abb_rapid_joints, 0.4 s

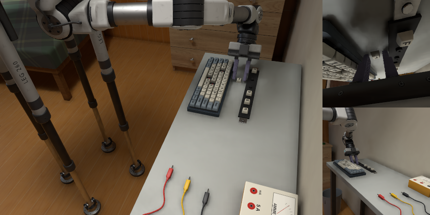R joints -33 93 -118 66 -87 102 -19, 589 430 16, 26 -56 -79, 91 42 0, 27. Torso joints 629. Base. Camera 1001 -298 662, -56 46 -69, 70 71 -9
MoveAbsJ [-32.9,92.9,-118.2,66.1,-87.3,102.0,-18.8], vmax, fine, tool0;
g_MoveTo 27.0;
Set_torso [629.5];
Set_base [0.0,0.0,0.0];

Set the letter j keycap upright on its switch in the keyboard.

MoveAbsJ [-29.9,95.7,-115.8,70.1,-86.1,101.3,-18.2], vmax, fine, tool0;
Set_base [0.1,0.2,0.0];
